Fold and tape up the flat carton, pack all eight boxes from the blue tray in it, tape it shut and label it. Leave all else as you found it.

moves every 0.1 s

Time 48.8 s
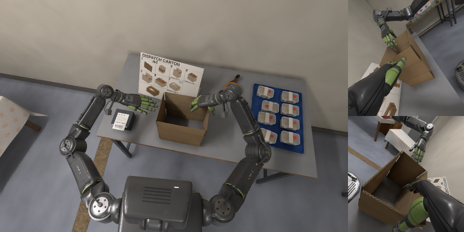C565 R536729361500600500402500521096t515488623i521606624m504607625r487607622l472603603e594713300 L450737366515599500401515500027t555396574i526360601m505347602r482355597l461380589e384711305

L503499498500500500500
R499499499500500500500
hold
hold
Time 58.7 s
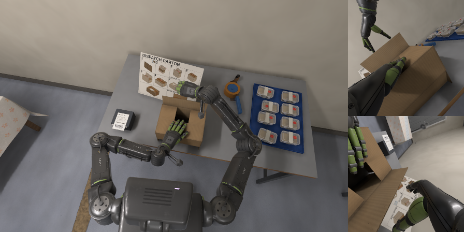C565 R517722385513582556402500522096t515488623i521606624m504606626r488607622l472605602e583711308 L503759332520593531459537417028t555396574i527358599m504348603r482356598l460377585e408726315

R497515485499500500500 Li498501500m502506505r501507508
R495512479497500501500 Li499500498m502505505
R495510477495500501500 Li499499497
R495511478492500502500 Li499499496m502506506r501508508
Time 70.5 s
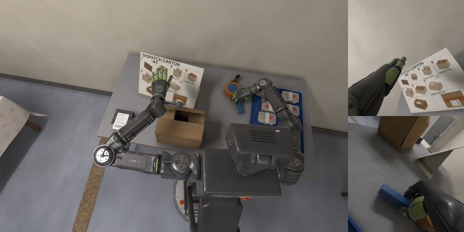C565 R609788409500600500400500497016t515531624i520562626m504563624r487564621l473563609e652735342 L485716390501587550498550413029t555396574i527357597m504347602r482355598l460377585e427701293

Rt504535484i499479491m500493497r500495499l500496499
Rt504537481i500476490m501492497
Rt504539480r501495499
Rr501495498
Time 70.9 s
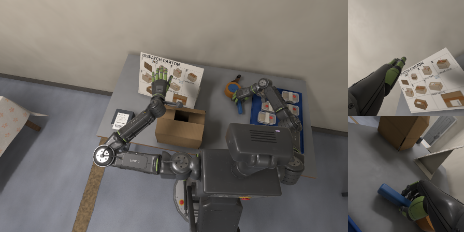C565 R609788409500600500400500497016t518530624i530560625m505562624r488562621l475561609e652735342 L485715390501587550498550413029t555396574i527357597m504347602r482355598l460377585e427701293

R501494498t501534485i491481492m500496498r500496499l497498500
R500486499t501536483i490480491m500496498r500496499
R500478500t502539480i492477489m500494497l498497500
R501474499t504539480i497475489m500492497r501494498l502496499
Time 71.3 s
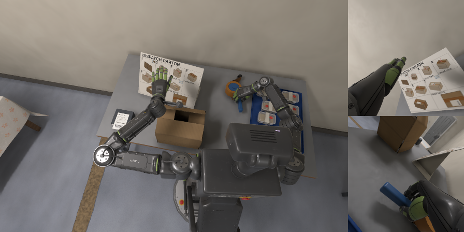C565 R609782409500600500400500497016t515532624i521563626m505563624r487563622l471561609e653733342 L485716390501587550498550413029t555396574i527357597m504347602r482355598l460377585e427701293

R501469499r501493498l503496499
R500464499e506485503
R500458499l499500500e506482504
R500454499501500501500e505481505
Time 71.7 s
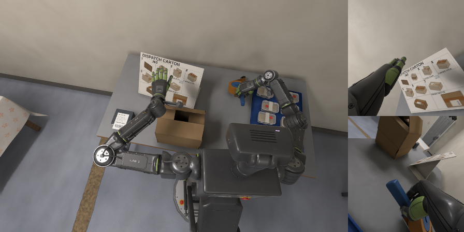C565 R609767409500600499400500497016t515533624i516563625m504563624r488561622l473558609e656727343 L485715390501587550498550413029t555396574i527357597m504347602r482355598l460377585e427701293

R500452499e504480505
R500451499
R501450499
R501450499
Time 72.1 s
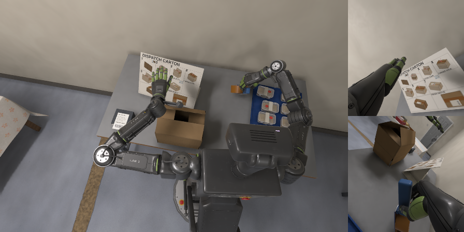C565 R609746409500600500400500497015t517533624i516563625m504563625r488557620l472559609e657719345 L485715390501587550498550413029t555396574i527357597m504347602r482355598l460377585e427701293

R500451499t502537481i504472488m500491496
R500450499
R500461499
R500480499i500473488r500499500
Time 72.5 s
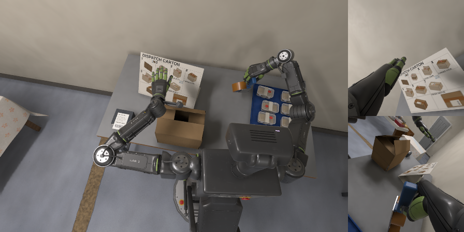C565 R609729409500600500400500496016t515533624i520563626m504565625r488556620l472559609e655709348 L485715390501587550498550413029t555396574i527357597m504347602r482355598l460377585e427701293

hold
Rt503536482i498474489m501488495r500499500
hold
Rt506536482i495477490m500485493r500499500
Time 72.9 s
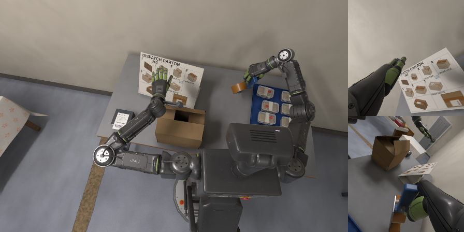C565 R609729409500600500400500497016t512533623i524562626m505567626r488555620l472559609e655709348 L485716390501587550498550413029t555396574i527357597m504347602r482355598l460377585e427701293

hold
B493501499
B482503498
Rt508536482i495476489r500501501 B470505496
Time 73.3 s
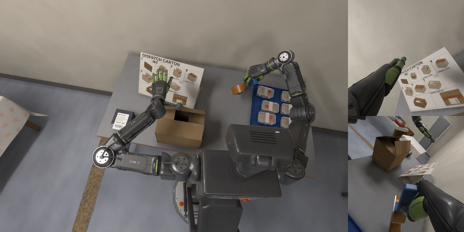C565 R609730406500600499400500497016t513533623i525561626m505567626r488554620l472559609e654709345 L485716386501587549497549413029t555396574i527357597m504347602r482355598l460377585e426701290

B458507494
B449509493
Rr499502500 B442510493
B438511492
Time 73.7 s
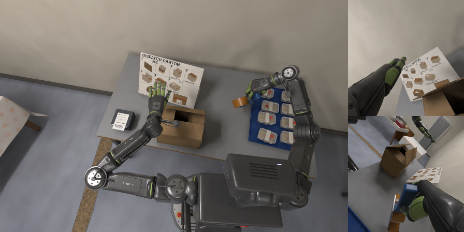C565 R607728380500600500400500499016t514532624i529560625m505566626r488556621l472559609e652709322 L482715363503586550495550414029t555396574i527357597m504347602r482355598l460377585e422701271

Rt508537482i491476489r500501500 B437511491
Rt509537481i491476488r501498499 B439511491
B443510493
B450509494
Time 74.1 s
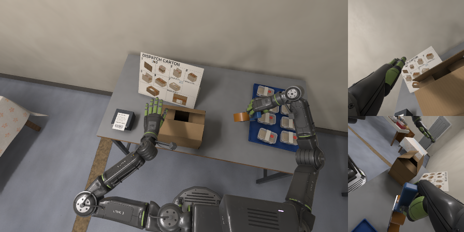C565 R604729353500600500400500502016t516532624i523562626m504565625r488555620l472559609e647709293 L479715340504587550493550414029t555396574i527357597m504347602r482355598l460377585e417701249

B459507495
B469505496
B481503497
hold
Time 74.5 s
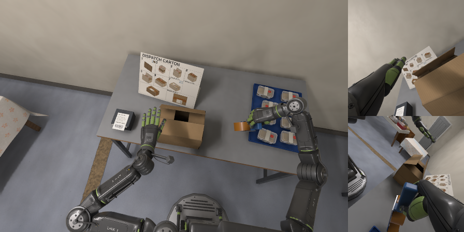C565 R603728340500600500400500503016t516532624i523562626m504564625r488554620l472559609e644709278 L477715328504586550492550414029t555396574i527357597m504347602r482355598l460377585e414701237

hold
hold
hold
hold
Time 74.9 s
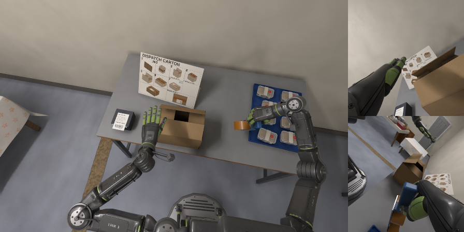C565 R603729343500600500400500503016t516532624i523562626m504564625r488554620l472559609e644709278 L478716331504587550492550414029t555396574i527357597m504347602r482355598l460377585e414701237

hold
hold
hold
hold
